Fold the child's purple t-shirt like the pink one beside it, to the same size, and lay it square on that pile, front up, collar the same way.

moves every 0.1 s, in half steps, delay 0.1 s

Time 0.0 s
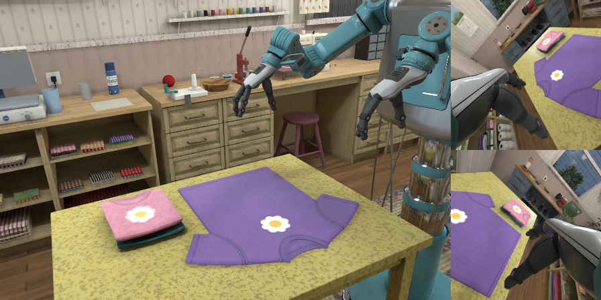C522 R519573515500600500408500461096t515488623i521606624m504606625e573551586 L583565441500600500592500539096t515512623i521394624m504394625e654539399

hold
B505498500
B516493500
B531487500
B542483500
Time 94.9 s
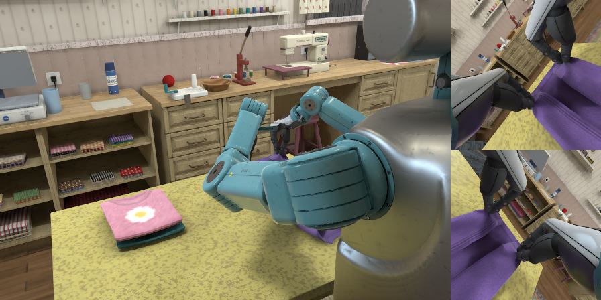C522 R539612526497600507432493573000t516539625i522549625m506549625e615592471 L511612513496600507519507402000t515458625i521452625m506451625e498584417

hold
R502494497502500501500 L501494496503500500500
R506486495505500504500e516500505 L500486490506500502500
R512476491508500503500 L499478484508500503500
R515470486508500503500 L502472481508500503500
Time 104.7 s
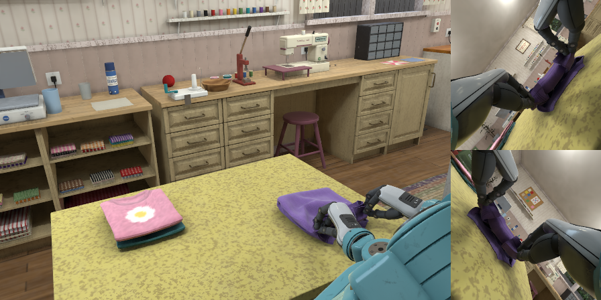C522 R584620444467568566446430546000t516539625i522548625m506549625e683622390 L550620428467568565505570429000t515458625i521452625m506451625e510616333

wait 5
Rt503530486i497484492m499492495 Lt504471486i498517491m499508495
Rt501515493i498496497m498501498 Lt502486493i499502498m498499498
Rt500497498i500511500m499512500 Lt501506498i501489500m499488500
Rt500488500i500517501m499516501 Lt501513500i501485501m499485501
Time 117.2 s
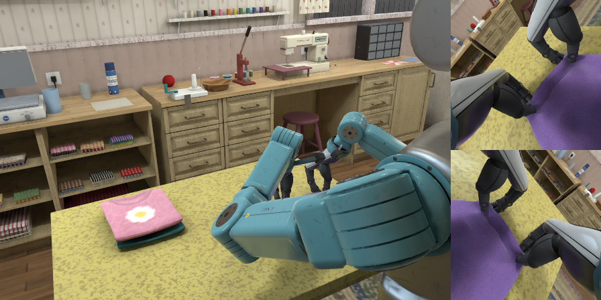C522 R562628482508598484433517572007t515531625i522553626m504553626e635605445 L534628470507599485517484403007t514469625i521446627m504448627e503594390

Rm500494499 Lt503473491i498518493m501507495
Rt501513497i499492497m500497498 Lt505465485i497523489m501511493
Rt502524492i498486494m500495496
Rt504534486i498479490m501492494
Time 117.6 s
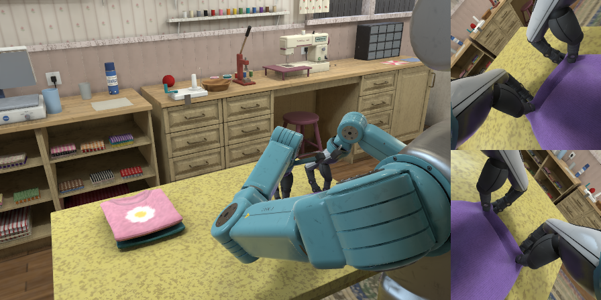C522 R562628482508598484433517572004t515531625i521550626m504549625e635605445 L534628470507599485517484403001t514465625i522449626m504450625e503594390

hold
Ri501479490
L500510497498500499500
Rt504532486m499490495
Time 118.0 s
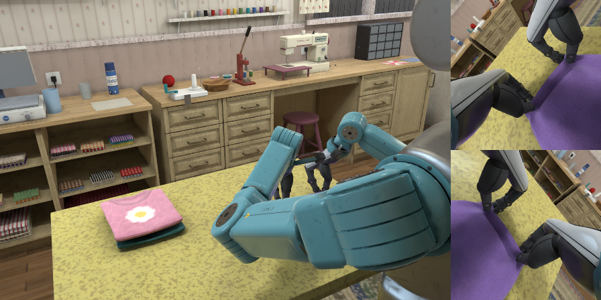C522 R562628482508598484433517572002t515533625i521549625m506550625e635605445 L534628470508599485517483403000t514465624i522449626m504450625e503594390

hold
hold
Rt504533486i498479489
hold
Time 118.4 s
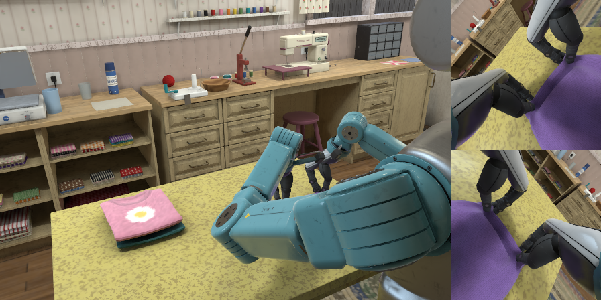C522 R562628482508598484433517572001t515533625i521550625m502549624e635605445 L534628470508598484517483403000t514465624i522449626m504450625e503594390

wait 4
R501504498 L500508497
R501500498502500501500 L500504497
R501494498 L500496497502500501500
R501482498504500501500 L500486497m501510495
R501472498 L500478497503498502500
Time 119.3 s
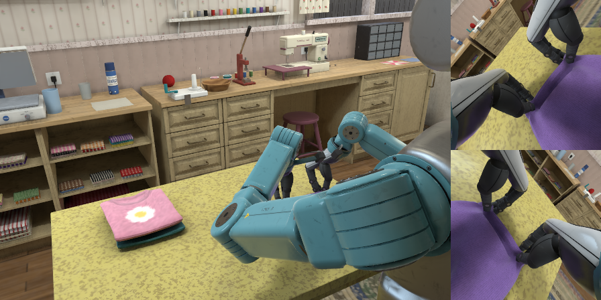C522 R562627482507598484433517572001t515533625i521550625m502549624e635606445 L534627469508599485517484403000t514464624i522449626m504450625e503594390

R501468498506500502500 L500470497506498502500t504468486
R502466497508500503500 L501466496506500502500
R504464495508500503500 L501464496508500503500
R504464495508500503500 L502464494508500503500i497522489
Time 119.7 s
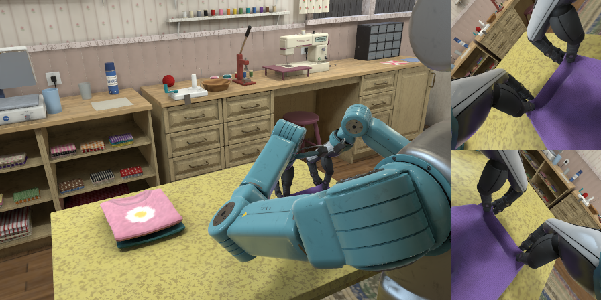C522 R562621481506599489433512573001t515534624i521550625m502549625e635604446 L534621469506599488518487403000t514464624i522449626m504451625e501593390

R502466494509500504500 L502466494509500504500
R502466494509500504500 L502466494508500506500
R505466494509498504500 L502466494508500506500
R505466494509498504500 L503466492508500503500
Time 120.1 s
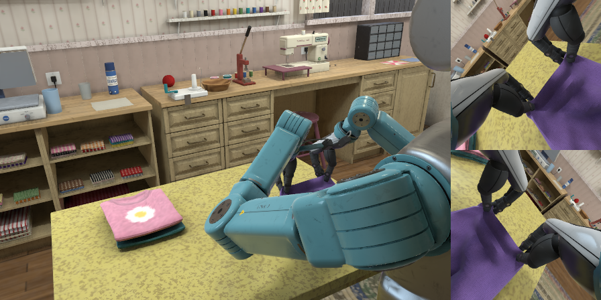C522 R563612480502600496432504574001t515534624i521550625m502549625e636603447 L535612468502600496519495402000t514464624i521449626m504451625e500591390

R505468494508500503500 L502468491508500503500
R504470495508500503500i497478489 L502472494508500503500
R504478495 L501478496505500504500
R502486497503500502500 L501484496503500502500
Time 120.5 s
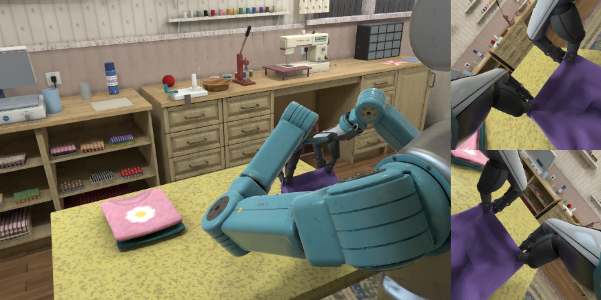C522 R564605479499600502432498573001t515534624i522550626m502549625e636602448 L535606466500600501519502402000t514464624i521449626m504451625e499589390

R501492498m503490495
hold
Rt503533486
hold
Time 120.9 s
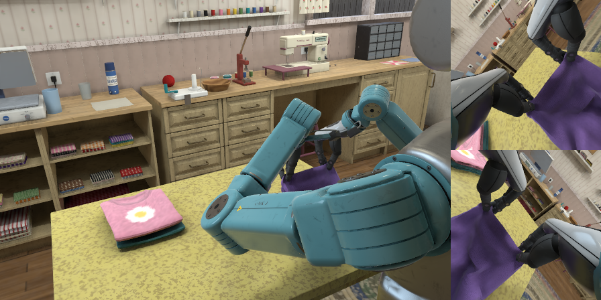C522 R564604479498600503432496573001t516534625i522550625m504550625e636602448 L535604466499600503519503402000t514464624i521449626m504451625e499589390

L500500500
R501496498 L501494498502502501500
R502490497504500501500 L502488497503502502500
R502480494506500502500 L501482496506500502500
R502476494506500502500 L502476494508500503500
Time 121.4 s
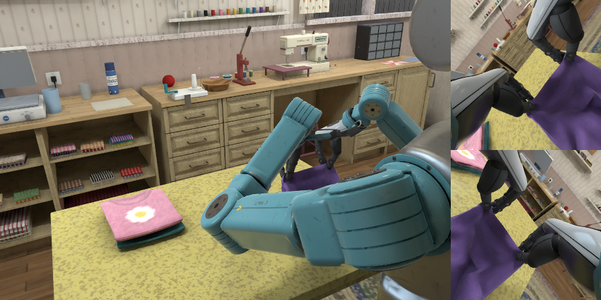C522 R564603479498600505432495573001t516534625i522550626m505550626e636602448 L536603466498600504518504402000t514464624i521449626m504451625e498589390

R502470494508500503500 L503470492508500503500
R503464492509500504500 L505464494509500504500
R503460492511500506500 L505460494511500506500
R503460492511500506500 L505460494511500506500e492480507
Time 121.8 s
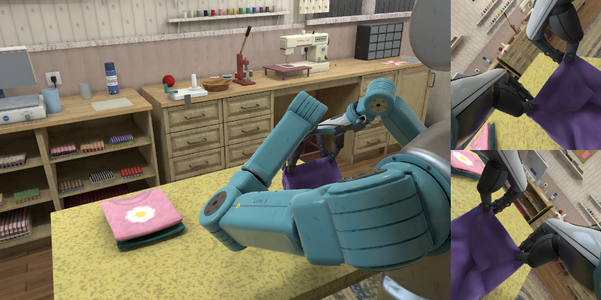C522 R565595477495599511433488573001t516534625i522550626m505550626e636600450 L537595465495599511518512402000t514463624i521449626m504451625e498586391

R503460492511500506500 L505460494511500506500
R502460494511500506500 L502458494510500507500
R501460496509500504500 L502458497511502506500
R501458498509500504500 L502458497511502506500
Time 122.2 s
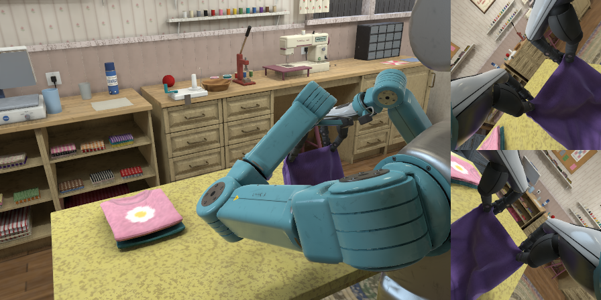C522 R565587476491598518433480572001t516534625i522550626m505550626e635598451 L537588464491598518518519404000t514463624i521449626m504451625e497583393

R501458498509500504500 L500460497509500504500
R501458498511500506500 L501458498509500504500
R500460500511500506500 L500458500509500504500
R500460500510500503500 L500458500511500506500
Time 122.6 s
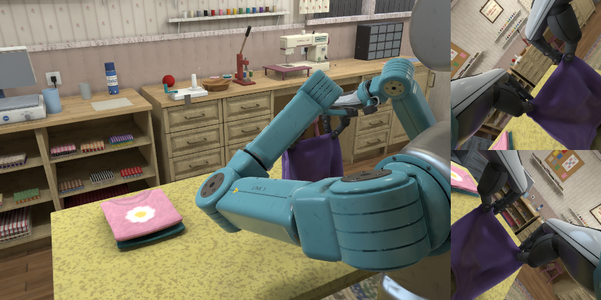C522 R565578476487596525434473570001t516534625i522550626m505550626e633594453 L537578464487596525516527405000t514463624i521449626m504451625e497579394

R500458500510500503500 L500460500511500506500
R500460500509500504500 L500460500509500504500
R499462502509500504500 L500460500509500504500
R499462502509498504500 L500462503509500504500
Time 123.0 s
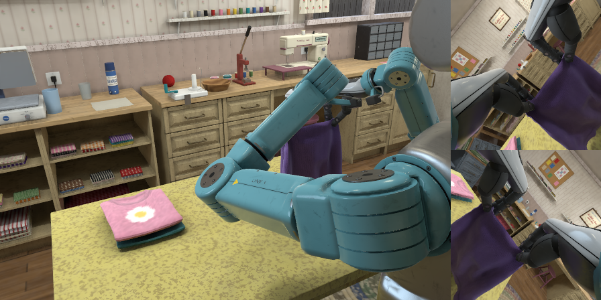C522 R565569476484593533435465568001t516534625i522550626m505550626e631590455 L537569464484593532515535407000t514463624i521449626m504451625e497575396

R499468502508498503500 L498466503508500503500e493472502
R499472502506500505500 L499472502506500502500e487470500
R499480502505500504500 L499480502506500502500e488474499
R500486503 L499488502e491482498
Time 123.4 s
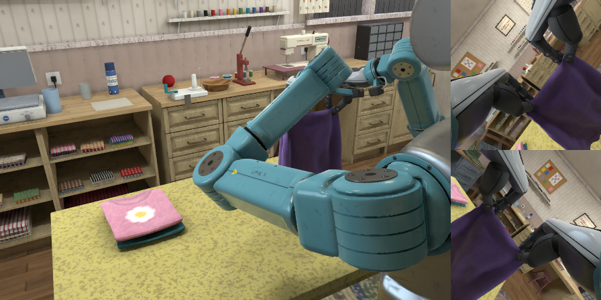C522 R564561477481590538436459565001t516534625i522550626m505550626e629586457 L537561465481590538514541410000t514463624i521449626m504451625e495568397

R500492503503500500500 L499492502502500501500e494488498
hold
hold
hold
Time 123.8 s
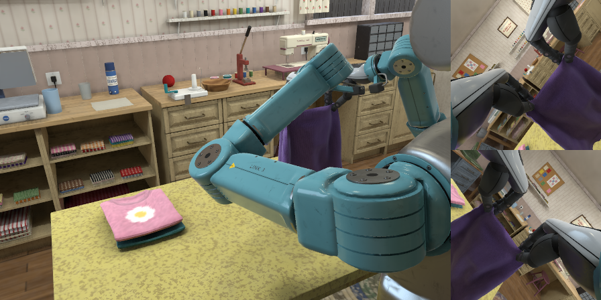C522 R564560477481590539436458565001t516534625i522550626m505550626e629585457 L537560465480590539514542410000t513463624i521449626m504450625e494566397

hold
hold
hold
hold
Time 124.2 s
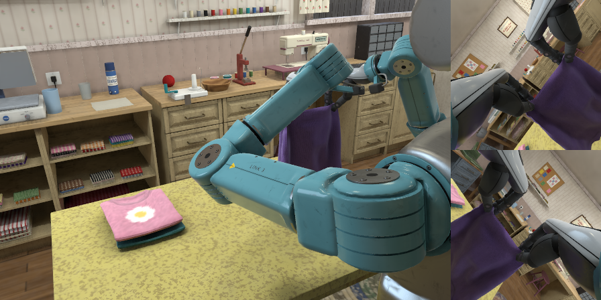C522 R564560477481590539436458565001t516534625i522550626m505550626e629585457 L537560465480590539514542410000t513463624i521449626m504450625e494567397

hold
hold
hold
hold
hold
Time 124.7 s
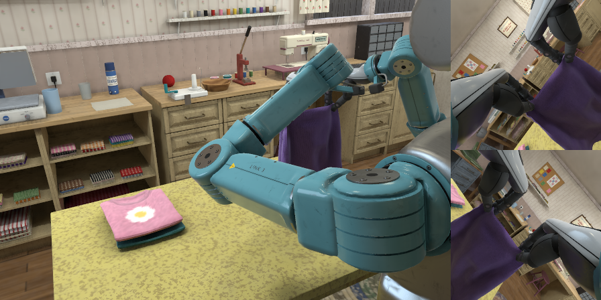C522 R564560477481590539436458565001t516534625i522550626m505550626e629585457 L537560465480590539514542410000t513463624i521449626m504450625e494567397

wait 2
B500502500
B501509500
B504518500
R496500499500500500500 B506528501
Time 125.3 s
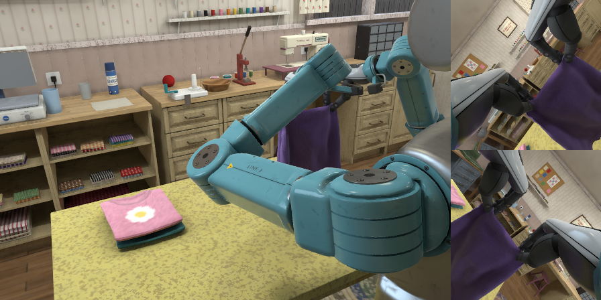C522 R562560476481590539436458565001t516534625i522550626m505550626e628585457 L535560464480590539514542410000t514463624i521449626m504450625e493567396

B508537501
B509545501
B510551501
B511556501
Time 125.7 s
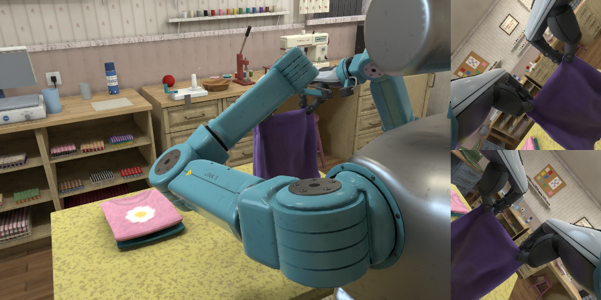C522 R544560472480590539436458565001t516534625i522550626m505550626e612585453 L517560459480590539514542410000t513463624i521449626m504450625e477567392

R498500499 B512561501
B513564502
B514564502
B513564501
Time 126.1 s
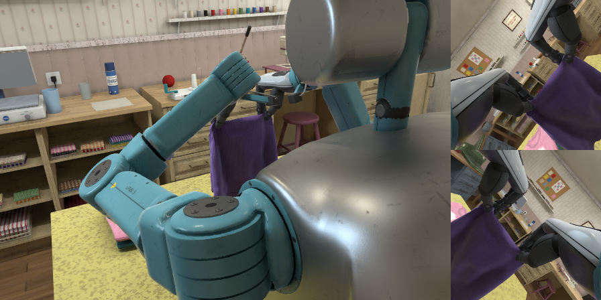C522 R512560463480590539436458564001t516534625i522550626m505550626e578585444 L485560450480590539515542411000t513463624i521449626m504450625e443567382

B513563501
B512560502
B511555502
B510550501
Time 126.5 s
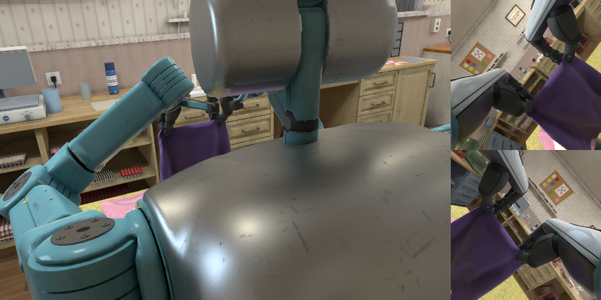C522 R488560456480590539436458564001t516534625i522550626m505550626e557585438 L460560443480590539515542411000t513463624i521449626m504450625e422567376

B509543500
B508535501
B506527501
B503518500
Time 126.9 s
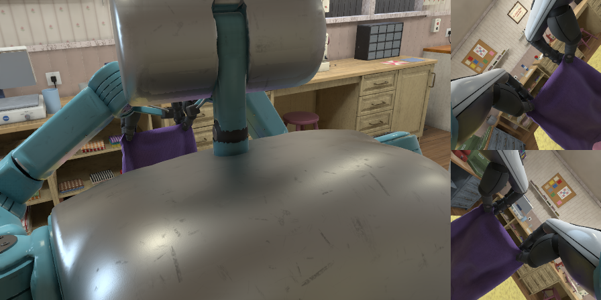C522 R468560451480590539435458564001t516534625i522550626m505550626e534585432 L441560438480590539516542411000t513463624i521449626m504450625e400567369

B501508500
hold
hold
hold
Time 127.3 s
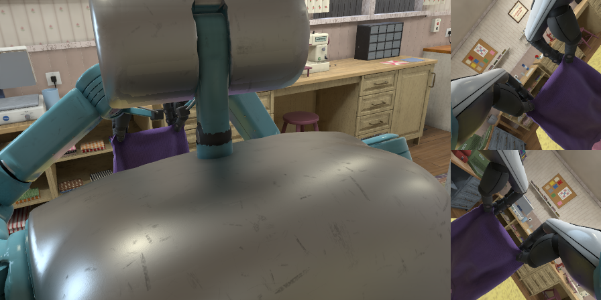C522 R467560450480590539435458564001t516534625i522550626m505550626e532585431 L439560437480590539515542411000t513463624i521449626m504450625e398567368

hold
hold
hold
hold
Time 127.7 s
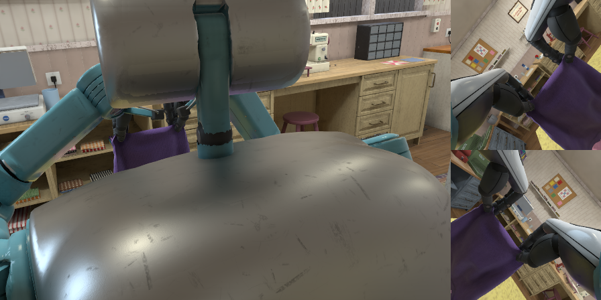C522 R467560450480590539435458564001t516534625i522550626m505550626e532585431 L439560437480590539515542411000t513463624i521449626m504450625e398567368

hold
R495500504 L495500504
R489500512 L490500510
R481500518 L481500518
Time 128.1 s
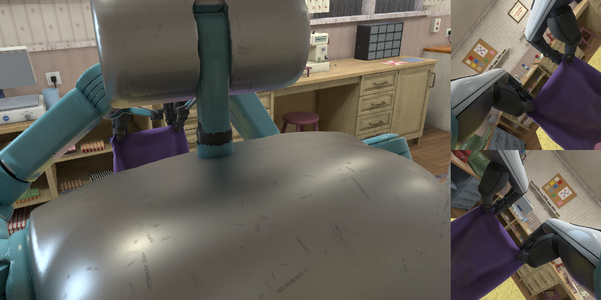C522 R466560451480590539435458564001t516534625i522550626m505550626e532585431 L438560438480590539516542411000t513463624i521449626m504450625e398567368

R476500522502500501500 L475500524502500501500
R471500528 L470500527
R467498533 L466500532
R464498538503500502500 L463500535503500500500
